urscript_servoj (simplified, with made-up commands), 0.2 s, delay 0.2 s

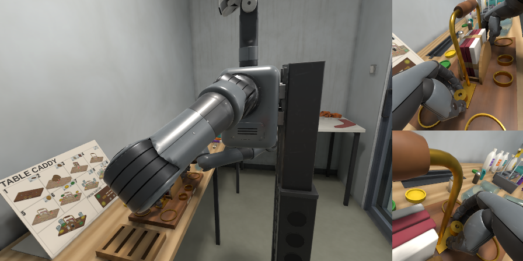R joints -23 12 -44 114 -50 -78 108, 396 -131 49, 32 13 -94, 53 -84 7, 37, tips 17 20 124, 26 73 124, 6 74 125, -13 40 63. L joints 33 72 -77 122 58 -18 20, 402 103 48, -21 -28 -94, -68 73 -7, 16, tips 17 -32 122, 25 -67 125, 6 -61 123, -14 -43 56. Torso joints 738. Base. Camera 16 722 545, 30 -91 -27, -95 -29 -6
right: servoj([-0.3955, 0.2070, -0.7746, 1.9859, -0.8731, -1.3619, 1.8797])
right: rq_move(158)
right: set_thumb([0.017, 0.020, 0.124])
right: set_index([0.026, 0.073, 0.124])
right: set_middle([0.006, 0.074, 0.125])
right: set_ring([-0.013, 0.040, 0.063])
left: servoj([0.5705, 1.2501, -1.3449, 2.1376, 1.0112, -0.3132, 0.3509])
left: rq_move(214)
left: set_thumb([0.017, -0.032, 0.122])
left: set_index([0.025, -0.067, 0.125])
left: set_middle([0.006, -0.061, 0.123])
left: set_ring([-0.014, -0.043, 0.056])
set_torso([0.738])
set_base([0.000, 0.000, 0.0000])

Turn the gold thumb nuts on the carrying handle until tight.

right: servoj([-0.4018, 0.2449, -0.7738, 2.0103, -0.8460, -1.3238, 1.8488])
right: rq_move(163)
right: set_thumb([0.016, 0.021, 0.123])
right: set_middle([0.006, 0.072, 0.125])
right: set_ring([-0.013, 0.040, 0.066])
left: servoj([0.5720, 1.2467, -1.3489, 2.1405, 1.0114, -0.3155, 0.3464])
left: rq_move(252)
left: set_thumb([0.019, -0.064, 0.108])
left: set_index([0.023, -0.046, 0.118])
left: set_middle([0.006, -0.052, 0.119])
left: set_ring([-0.013, -0.043, 0.056])
set_base([0.000, 0.000, -0.0004])
